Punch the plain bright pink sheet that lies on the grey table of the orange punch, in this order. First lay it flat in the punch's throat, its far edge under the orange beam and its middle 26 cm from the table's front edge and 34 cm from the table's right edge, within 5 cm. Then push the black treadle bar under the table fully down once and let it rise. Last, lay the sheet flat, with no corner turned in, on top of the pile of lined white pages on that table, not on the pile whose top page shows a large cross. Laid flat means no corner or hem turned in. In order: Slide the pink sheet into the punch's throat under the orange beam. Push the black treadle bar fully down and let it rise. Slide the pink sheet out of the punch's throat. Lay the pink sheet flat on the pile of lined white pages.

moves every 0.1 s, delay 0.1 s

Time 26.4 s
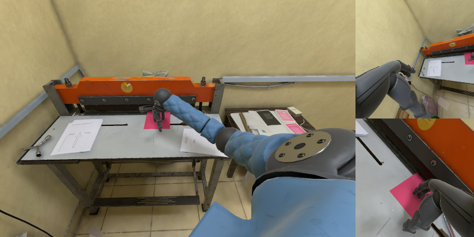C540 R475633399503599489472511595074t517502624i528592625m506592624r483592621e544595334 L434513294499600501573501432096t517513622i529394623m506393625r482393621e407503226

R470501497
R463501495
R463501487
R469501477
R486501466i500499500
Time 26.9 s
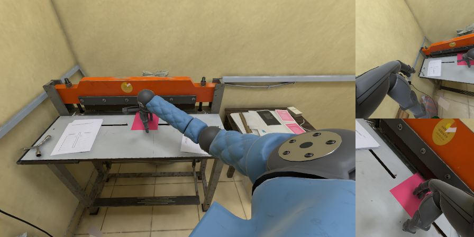C540 R458633395503599489472511596074t517502624i528592625m506592624r483592621e530593334 L434513295499600501573501432096t517513622i529394623m506393625r482393621e407503226

R503501457m500500501
R516501453
R522501452
R525502452
R525502453
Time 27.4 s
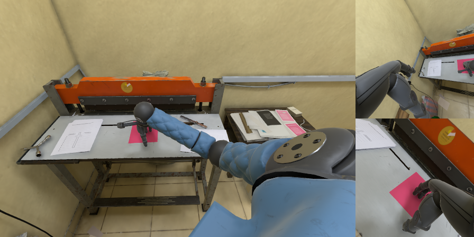C540 R463632372502599490472510596074t517502624i528591625m506593625r483592621e538602327 L434513294499600501573501432096t517513622i529394623m506393625r482393621e407503226

R525502453499500499500e528512486
R524503454500500499500e528510486
R523504458503500501500m500499501
R520505462507501502500
R515506470507501501500
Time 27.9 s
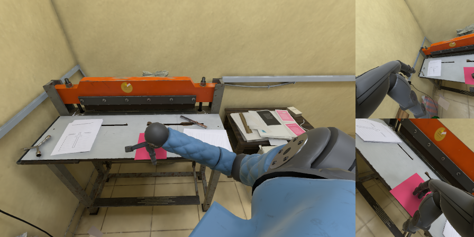C540 R476633348500600498473502596074t517502624i528591625m506593625r483592621e557610316 L434513295499600501573501432096t517513622i529394623m506393625r482393621e407503226

R510505478506500501500m500498500
R506502487509500502500m500497500
R504499493512500503500t500502500i500498500r500497500
R501499494515498502500i500499500m500500499r500495500
R499501492516496501500t500510500i500495500m500499499r501494500
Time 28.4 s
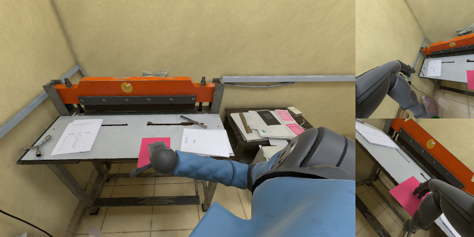C540 R479634342496598520472480594071t517503624i528590625m506591625r484589621e565612311 L434513295499600501573501432096t517513622i529394623m506393625r482393621e407503226

R498503492517495500500t500504500i500497500m500496500r500498500
R499503492517495500500t500508500i500495500r500496500
R499503493517495500500t499500500i500499500m500499500r500498500e508498499
R500504495517494500500t500502500i500496500m500495500r500496500e508497500
R500504496516493501500t500501500i500496500
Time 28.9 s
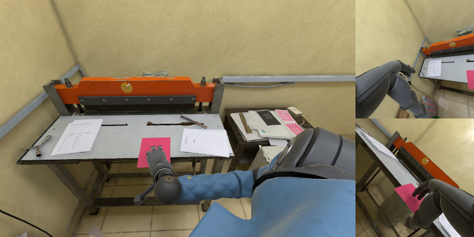C540 R478637340492586550463451579060t517510624i527585625m506587624r484584621e570611309 L434513295499600501573501432096t517513622i529394623m506393625r482393621e407503226

R500503496516493501500t500504500i500495500m500495500r500496500
R500502497517493501500i500496500m500495500
R500503498517493502500t500508500i500496500m500498500r500495500
R500503499516493502500t500500499i500499500m500499500r500499500
R500503500516492502500t500504500i500495500m500495500r500495500
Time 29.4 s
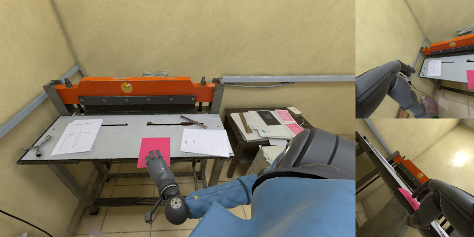C540 R478638340482569570456430557047t517516624i526579625m506581625r485579621e574610308 L434513295499600501573501432096t517513622i529394623m506393625r482393621e407503226

R500503500516491502500t500503500
R500502501516491503500i500495500m500495500r500495500
R500502502516491503500t500504500i500496500m500495500r500496500
R500502502515492503500t500506499i500496499m500498499e498496509
R500500501510495502500t501515497i499491498m500496499
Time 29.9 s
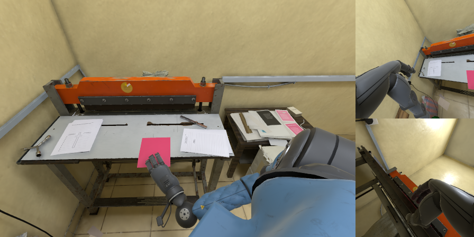C540 R477639341466543584453415525037t517520624i526573625m506574624r485573621e576608310 L434513295499600501573501432096t517513622i529394623m506393625r482393621e407503226

Rt500499500i500499500m500500501
Rt500504500i500497500m500498500
R500498499500500500500t499494501i500504501m500500501
Rt500499501i500500501m500498500r500499500
R500497500t500499500m500499500r500497500
R500495501499499500500t500503500i500498500r500495500
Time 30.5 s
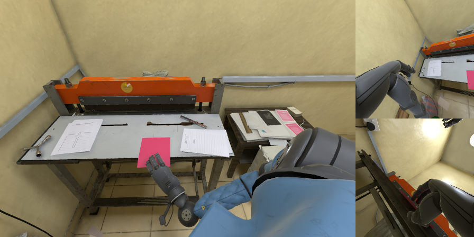C540 R477639341463538585454413519030t517524623i526570625m506572625r485572621e575607312 L434513295499600501573501432096t517513622i529394623m506393625r482393621e407503226

R500495501t500503500i500497500m500496500r500497500
R500496500500500500500t500502500i500497499m500499500r501494500
R500496499t500499500i500498500m500499500r500499500
Rt500503500i500497500m500495500r500497500
Rm500495500
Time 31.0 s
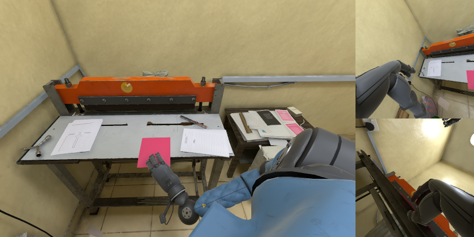C540 R477637342463539584453414519024t517526623i525566625m506569625r486566621e576607312 L434513295499600501573501432096t517513622i529394623m506393625r482393621e407503226

Ri500496500m500495500r500496500
R500498499t500503500i500496500m500495500r500496500
Rt500503500
Rt499500500m500499500
Rt500503499i500497499m500499499
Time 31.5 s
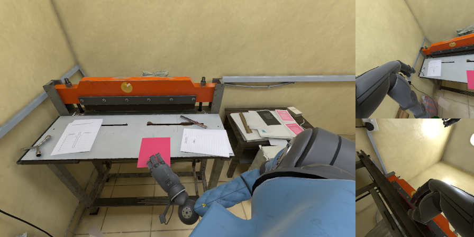C540 R477637342463539584453414519012t517532623i525560624m506561624r486561621e576606312 L434513295499600501573501432096t517513622i529394623m506393625r482393621e407503226

Rt500499500i500499500m500499500
Rt500503500i500498500r500497500
R500498498t500499501i500500501r500499500
R500497498t500503501i500496500m500495500r500496500
Rt500504500i499495500r500496500
Rt500505500i499494500m500495500r500496500
Rt500506500i499494500m500495500r500496500
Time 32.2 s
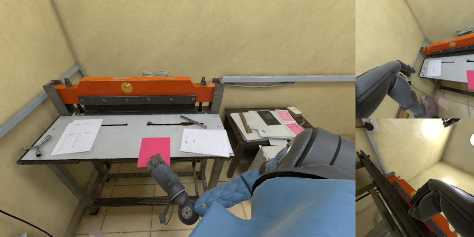C540 R477637342463539584453414519004t517535624i524555625m506556625r487556621e576606312 L434513295499600501573501432096t517513622i529394623m506393625r482393621e407503226

Ri499494499m500495500r500496500
Rt500505500i499494499m500494500r500496500
Rt500507499m500494499r500495500
Rt500506498m500497498r500496500
Rt501509497i500494498m500497498r500497500
